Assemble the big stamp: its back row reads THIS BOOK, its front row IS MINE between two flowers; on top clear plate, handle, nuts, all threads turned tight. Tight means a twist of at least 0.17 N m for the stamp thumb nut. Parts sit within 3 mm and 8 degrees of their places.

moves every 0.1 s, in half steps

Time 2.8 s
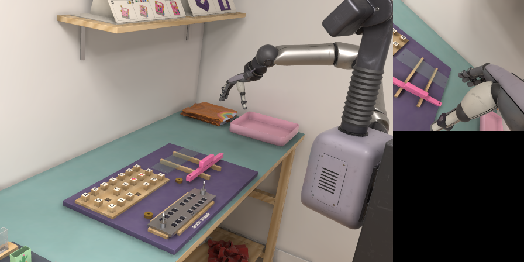C521 R545608599500600500428500570081t513490603i518589604m503590605r489590602e637557574

R500498497
R500492497
R499480499e500482500
R499460499e500464500
R499442499e500448500
R499434496e501440499
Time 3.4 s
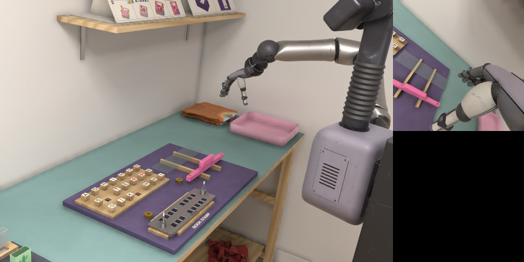C521 R545603599500600500428500570081t513490603i518589604m503590605r489590602e637553573

R500434497e501440499
R500444497e500442500
R499462499e500456503
hold
hold
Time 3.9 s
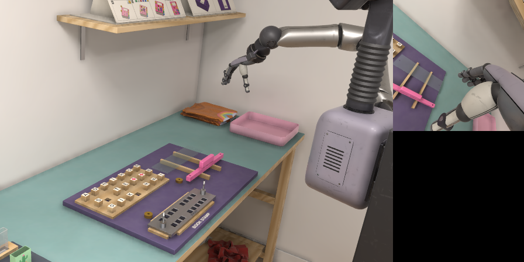C521 R545594599500600500428500570081t513490603i518589604m503590605r489590602e637543574

hold
R500498497
hold
hold
hold
B501506508
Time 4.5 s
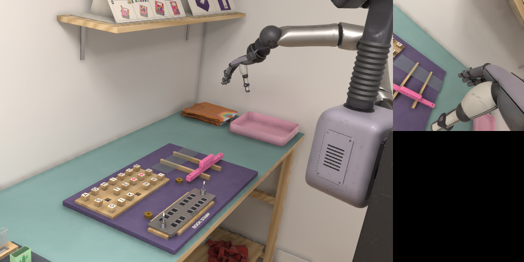C521 R545594599500600500428500570081t513490603i518589604m503590605r489590602e637543574

B502519523
B502535542
B503546556
B503552564
B503552563
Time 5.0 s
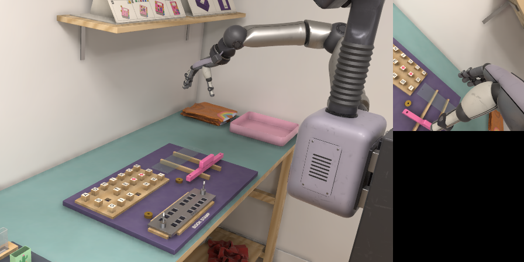C521 R510594571500600500417500556081t513490603i518589604m503590605r489590602e610543564

B502546555
B502533541
B501517522
hold
hold
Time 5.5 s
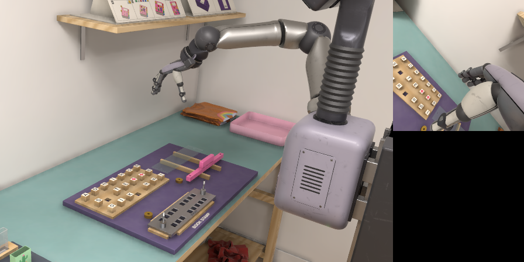C521 R494594552500600500412500548081t513490603i518589604m503590605r489590602e589543553

hold
hold
hold
hold
hold
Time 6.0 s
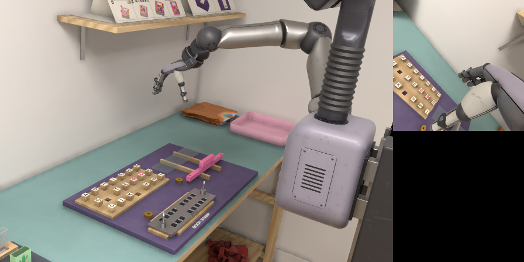C521 R494594553500600500412500548081t513490603i518589604m503590605r489590602e590543553

hold
hold
hold
hold
Rm500498500
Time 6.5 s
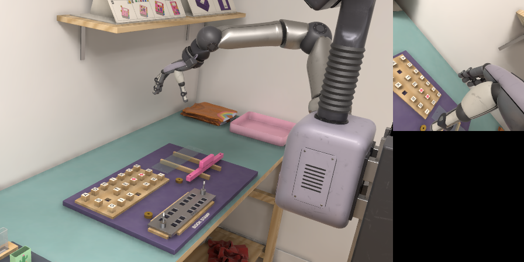C521 R494594553500600500412500548081t513490603i518589604m503590605r489590602e590543553

Ri498500500m500483498r500489501
Ri496500500m500460486r500467495
Ri496500500m501452466r501448473
Ri497500500m502465461r502456458
Rm502485471r502477459
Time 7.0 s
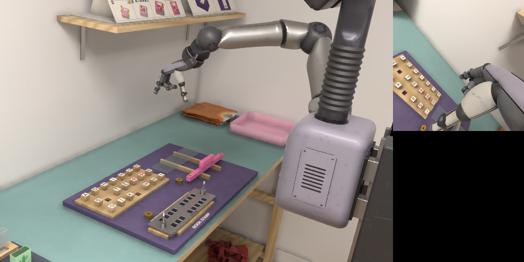C521 R494594553500600500412500548061t513490603i513589604m505538570r491535571e590543553

hold
Rr500500492
Rr500500498
Rm500500499
R498502492497496499500r500500499
R493504483495490498500
R490508472490484498500e493500499
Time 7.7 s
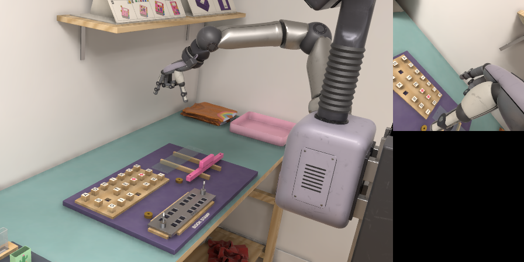C521 R494594552500600499411501546061t513489603i513589604m505536562r491534556e589543554

R484510461484478499500e490500498
R480512449480470501500e485498497
R473510440475464504500e481502499
R466506432473460510500e478504500
R459500427470458516500e475506500
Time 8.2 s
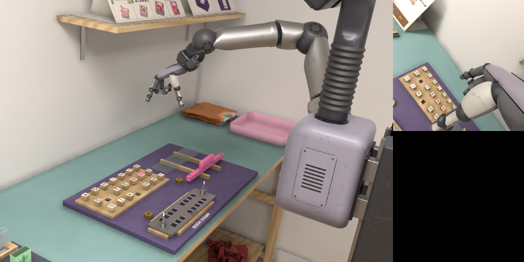C521 R491596544501599488405505531061t513489603i513589604m505536562r491534555e586543553

R451494424469458523500e472506499
R441486427468462530500e468508499
R433476433469466539500e465508498
R424470445472474546500e463510499
R416464461475484552500e461512498
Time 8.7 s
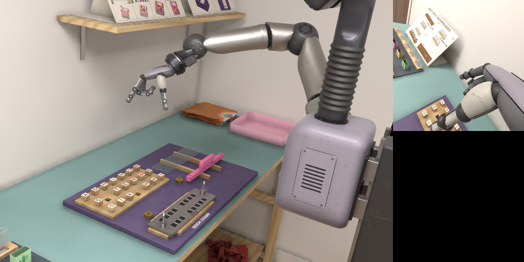C521 R478593529488593465401488503061t513489603i513589604m505536562r491534555e580544553

R410464480481496553500e459516499
R408466501487508552500e458518497
R406474523495522550500e458518497
R411486545500534543500e458520497
R417504562508542532500
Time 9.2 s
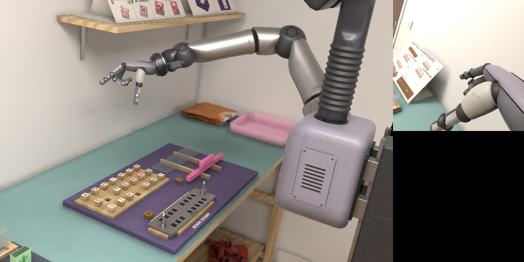C521 R460587529457580459411456509061t513489603i513589604m505536562r491534555e572547552

R430522578513550520500e457522496
R445542584517552507500e459524495
R462560586520554491500e460524494
R479578581519550476500e460524494
R495592573520546465500e463524495
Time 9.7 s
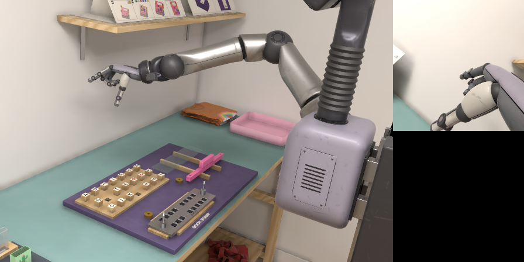C521 R448595546443581484420450533061t513489603i513589604m505536562r491534555e564552551

R511600560517538455500e465524494
R524602546514532450500e467524493
R534600530510524447500e471522493
R541594514506516447500
R542584503502510449500
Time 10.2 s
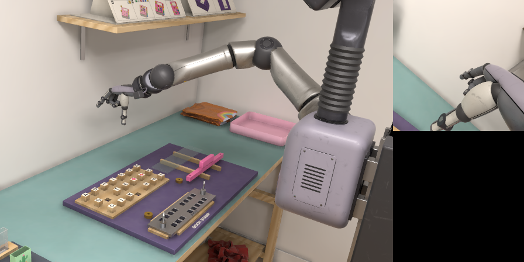C521 R453615556470595502416472547061t513489603i513589604m505536562r491534555e557556549

R542574494498504454500
R537562489496502459500
R532548488496500466500
R526534489496498475500
R519522490498498483500
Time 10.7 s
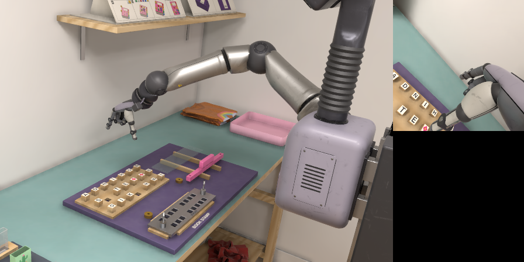C521 R461627555496600501413496549061t513489603i513589604m505536562r491534555e554559549

hold
hold
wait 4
R500496496
hold
hold
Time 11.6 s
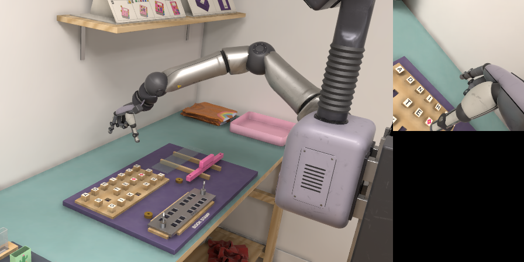C521 R462629554500600500412500548061t513489603i513589604m505536562r491534555e554560549

R500520491t500507501i500493501
R498546488t500512501i500489501
R495580482t500513501i500487501
R492600481t500512500i500487500
R491614480t500512500i500487500e457548482
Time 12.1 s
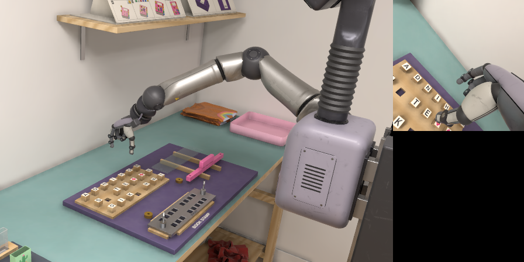C521 R461638552500600500412500548040t513503605i513575605m505536562r491534555e550563548

R492622481t500513500i500488500e455554479
R495622482t500512500i500489500
R497616486t500508499i500492499m500500499
R497598490t500499500i500498500m499500500
R499578494t500502500i500499500
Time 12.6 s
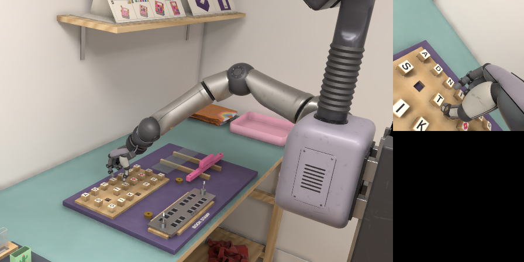C521 R460663550500600500412500548019t513516604i513560605m505536562r491534555e542575544

R500550496t501508499i501491499m500500499r500500499
Rt502522494i503478493m500500498r500500498
Rt500503500i500498500m501500500r500501500
Rt499495501i498509502m500500501r500500501
hold
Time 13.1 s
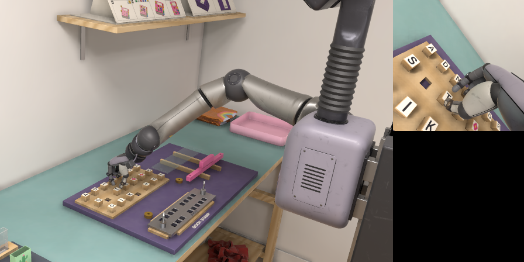C521 R460668550500600500412500548010t513523604i513556605m505536562r491534555e541579543

hold
R503506501
R501514502t500501500i500498500
R502524504
R500528500t500504501i500495500
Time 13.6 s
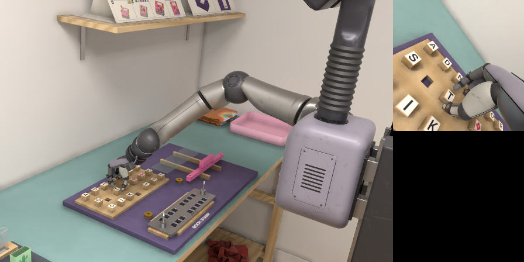C521 R460670550500600500412500548014t513521604i513558606m505536562r491534555e540580543

R500522500t500504500i500494500
R501514497t500504500i500494500
Rt500505500i501494500
R502498499t500502500i500498500
R502488499t500504499i501494498
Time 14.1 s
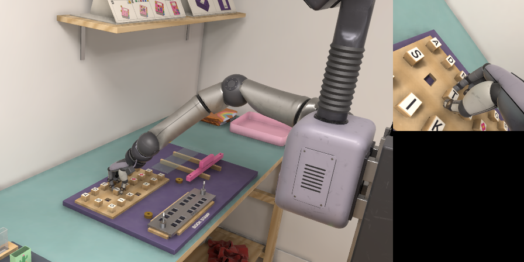C521 R460673550500600500412500548008t513524605i513553606m505536562r491534555e540582542

R503472496t501508497i502489496m500500498r500500498
R511450490t501512496i502486495m500500497
R523434479t501513496r500500497
R549438456m500500497
R575454433r500500498e538432521
